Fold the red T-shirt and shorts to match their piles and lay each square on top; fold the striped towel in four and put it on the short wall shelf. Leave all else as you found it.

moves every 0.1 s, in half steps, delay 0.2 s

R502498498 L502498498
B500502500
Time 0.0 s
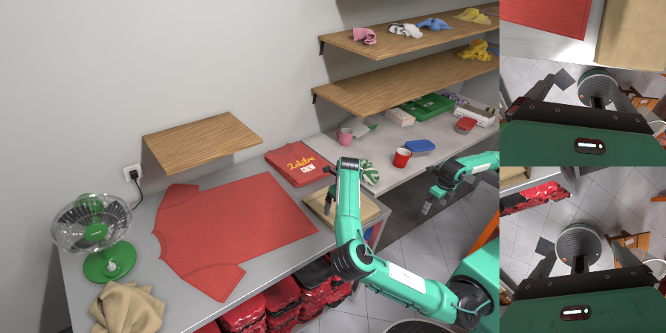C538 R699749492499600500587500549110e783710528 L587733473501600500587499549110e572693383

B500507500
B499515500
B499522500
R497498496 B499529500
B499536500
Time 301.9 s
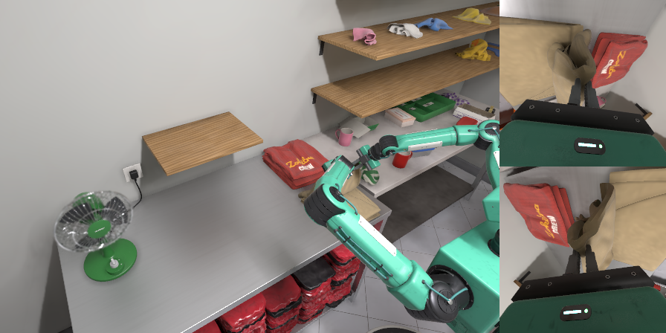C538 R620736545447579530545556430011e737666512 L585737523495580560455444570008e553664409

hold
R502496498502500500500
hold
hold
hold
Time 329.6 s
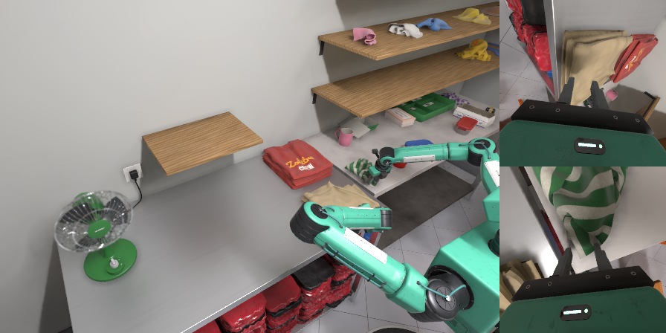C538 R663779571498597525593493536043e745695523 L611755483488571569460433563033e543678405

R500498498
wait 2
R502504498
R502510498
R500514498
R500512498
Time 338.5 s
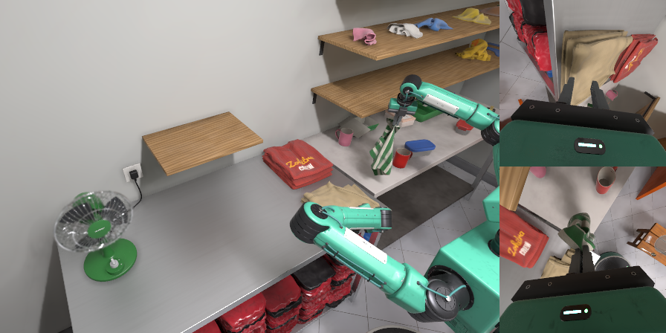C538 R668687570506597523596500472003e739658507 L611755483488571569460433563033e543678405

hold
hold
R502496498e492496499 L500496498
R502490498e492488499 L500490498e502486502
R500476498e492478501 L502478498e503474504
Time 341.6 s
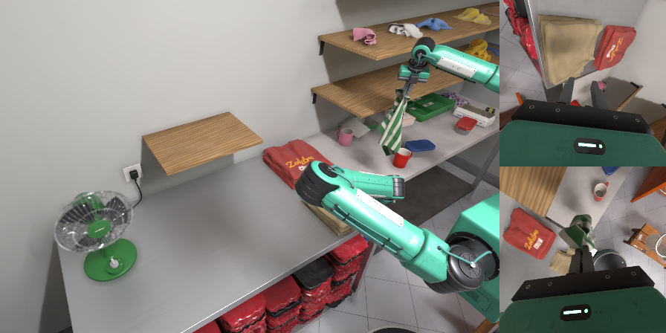C538 R668649569506597523596500472003e740620506 L611717483488571569460433563033e543640405

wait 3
R488496476499504506500 L485494496505510503500
R475496456498506511500 L470492493511520506503
R466494443498508512500 L462492488513526508500
R464494441498508514500 L462492488513526508500e461536423
R465496445498508514500 L464492490513524508500e461550421
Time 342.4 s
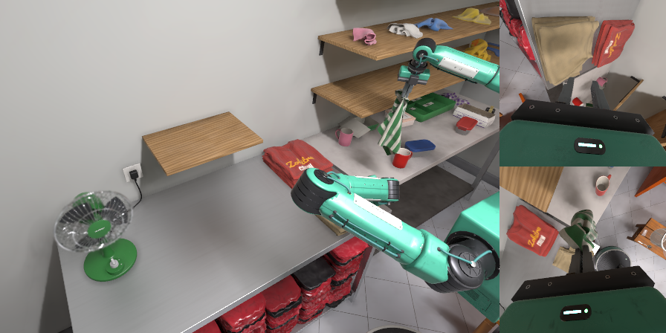C538 R664649564502597522595505469003e741619506 L607716483493568573468429563036e540642399

R467496447498506514500 L466494491513524508500e464558419
R465496447498506514500 L466492491511526508500e472556417
R465494447498508514500 L466492489511526508504e479554418
R463494445498508514500 L468492489513524508500e483548424
R463496445496506513500 L467492487515524508500e489540423
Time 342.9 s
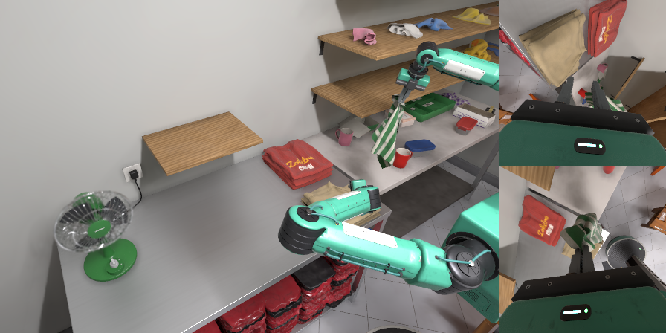C538 R654649550491597521591516463003e744618505 L597715480507559581489420559036e530654377

R463496447496506511500 L467492487515524506500e494540424
R461496446495506509500 L467492487516522501500e498538427
R458494442497504507500 L467490485518522499500e503524433
R456496442497504507500 L467490483520522497503e506516436
R458494444497504505500 L471490484518520497500e506504450
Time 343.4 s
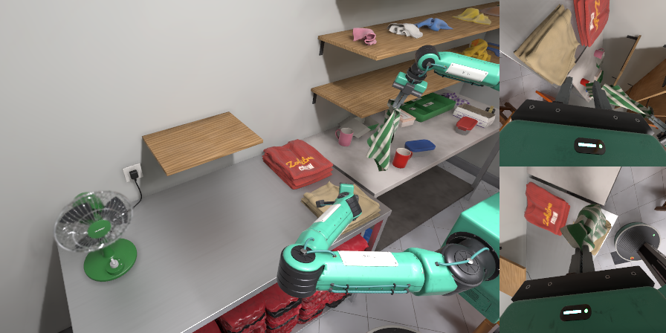C538 R643648535483597519587524457003e742615503 L588713477522548585504412548040e528666356

R461496450497504505500 L475492486516518497500
R467496457497502505500 L472488492518514499500
R472498462497502505500 L476490492516512499500e507454495
R474498464497502505500 L482492489512514498500e505482491
R469496460497504505500 L483494484512516498500e501516482
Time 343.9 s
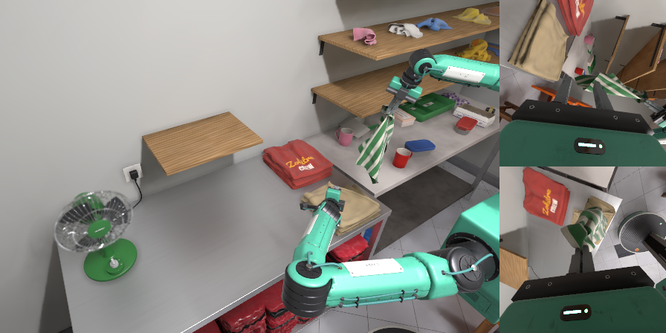C538 R632647522480596517585526454003e735612501 L579711474537532587509405531043e530664343

R460496452497504505500 L476496480514518498500e502526477
R460496452497502505500e463490486 L474494480514518498500
R479498471 L486494488
R499496492
L508498501500500502500
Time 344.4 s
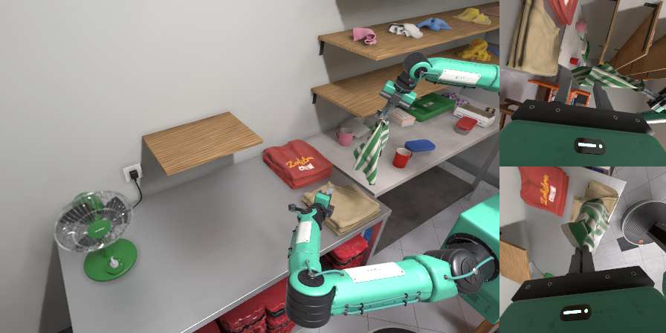C538 R621647510477596515583527451003e727609497 L573710469550521584510402518043e531665338

hold
hold
hold
B500504500
B501510500
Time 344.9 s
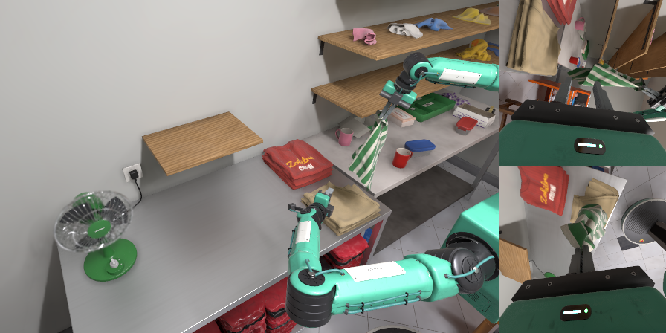C538 R622647511476596514583528451003e727609498 L573710470550521584511402518043e531665338

B503518500
B504525500
B504532499
B505539499
B506545499
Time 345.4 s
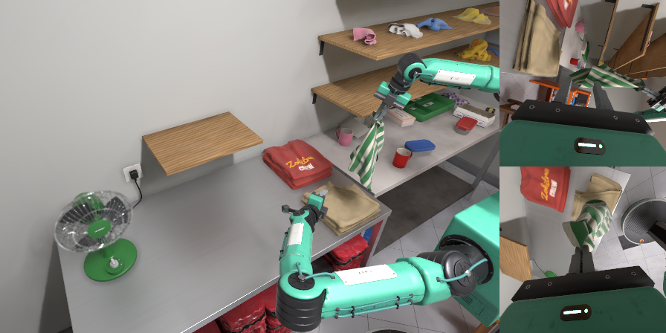C538 R614647508476596514582528451003e720609495 L566710467550521584511402518043e524665336

B507550500
B507555500
B508560499
B509564499
B509566499
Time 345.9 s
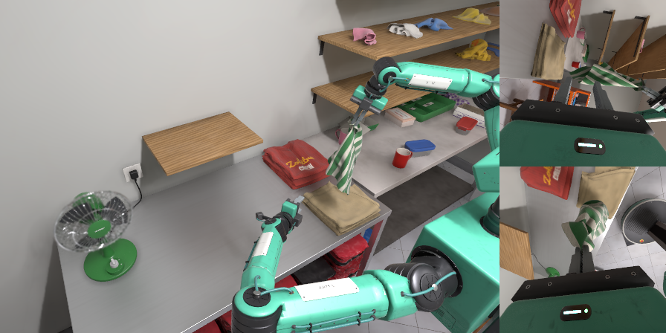C538 R586647497476596514582528450003e691609483 L538710456551521584511402518043e495665324

B509568499
B509569500
B509570500
B509569499
B509568499
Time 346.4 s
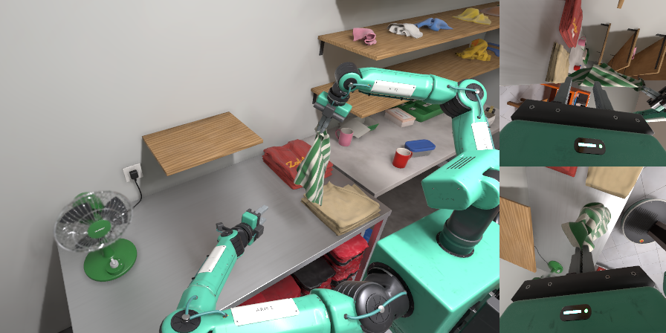C538 R555647485477596514582528450003e664609473 L506710444551521584511402518043e467665314

B509566499
B509563499
B508560500
B507556500
B506550499
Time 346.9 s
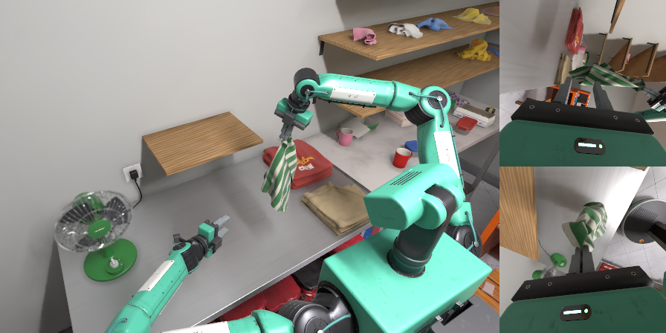C538 R522647472477596515582527450003e630609460 L473710432551521583511402518043e433665302

B506544499
B505538500
B504532500
B503525500
B503517500
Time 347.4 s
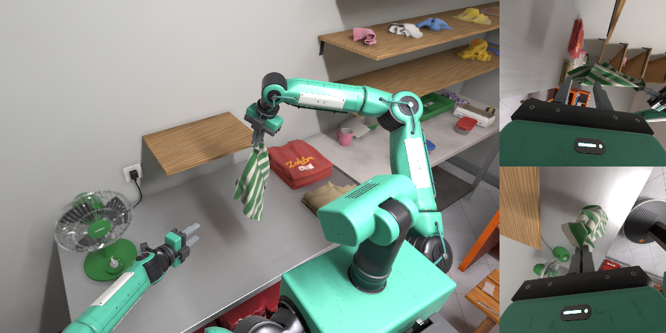C538 R498647463477596515582527450003e603609449 L449710422551521583511402518043e405665292

B502510500
hold
hold
hold
hold
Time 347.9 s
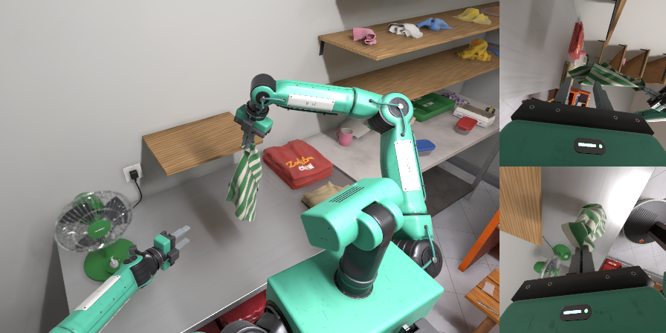C538 R493647461477596515582528450003e599609447 L444710421551521583511402518043e401665290

hold
hold
hold
hold
hold
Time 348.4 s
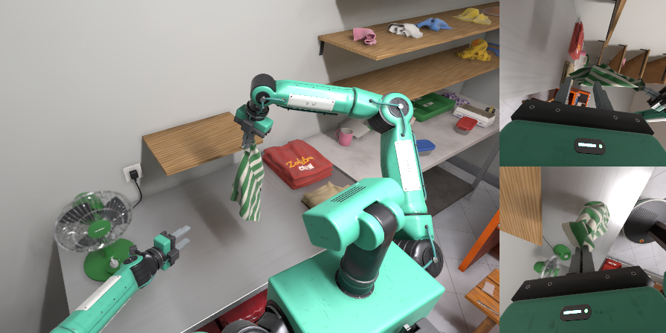C538 R493647461477596515582527450003e598609447 L444710421551521583511402518043e401665290

hold
hold
hold
hold
hold
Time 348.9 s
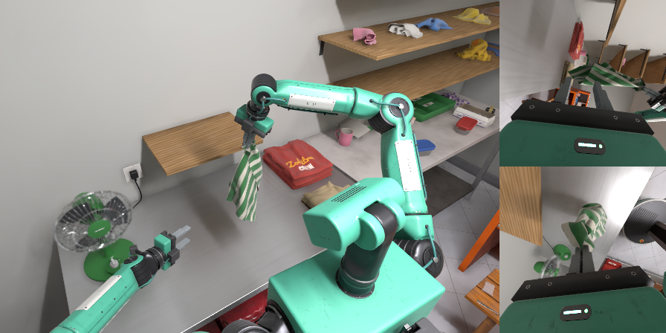C538 R493647461477596515582528450003e598609447 L444710421551521583511402518043e401665290

hold
hold
hold
hold
hold
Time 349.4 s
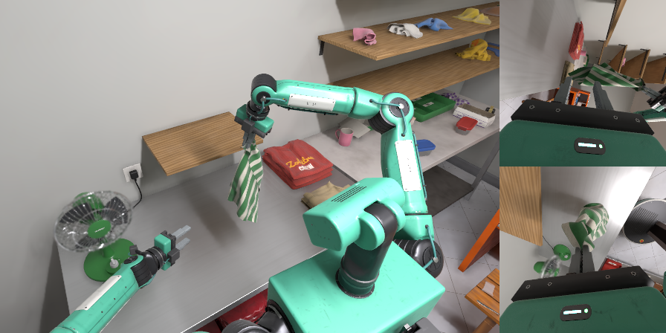C538 R493647461477596515582528450003e598609447 L444710421551521583511402518043e401665290

hold
hold
hold
hold
hold
